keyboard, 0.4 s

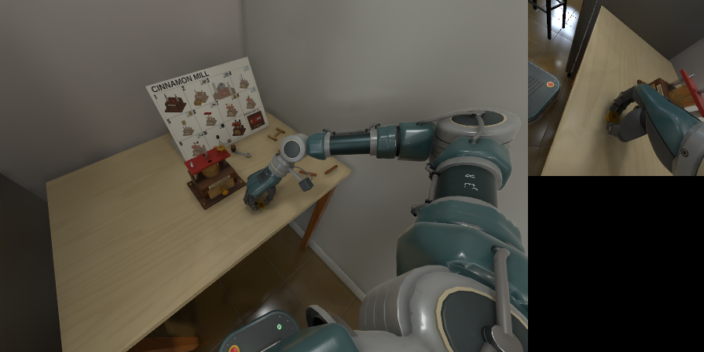R -10 536 328, 0 100 0, -94 0 -34, 22, tips 15 28 124, 24 65 126, 6 65 125, -10 40 66, -21 39 59. Base. Camera 553, 0 77 64, 100 0 0

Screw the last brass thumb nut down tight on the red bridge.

> a3 r16 w1 x16 thumb 0 3 0 index 0 -1 0 middle 0 -2 0 ring 0 0 -4 little 1 1 -3
